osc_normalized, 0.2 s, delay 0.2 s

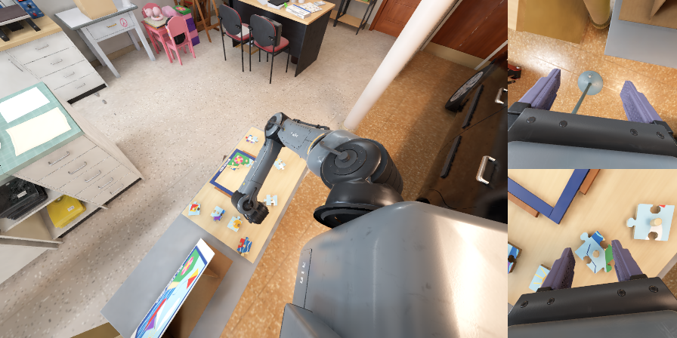R 251 -291 60, 18 -32 -93, -87 -49 0, 58. L 245 423 212, 23 12 -96, -25 -95 -18, 94. Base. Head -73 61. Camera 179 -62 903, 14 -46 -88, -96 -29 0

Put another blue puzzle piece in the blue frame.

[-0.017, -0.010, -0.088, 0.000, 0.000, 0.000, 0.48, 0.000, 0.000, 0.000, 0.000, 0.000, 0.000, -1.00, 0.000, 0.000, 0.000, 0.000, 0.000]
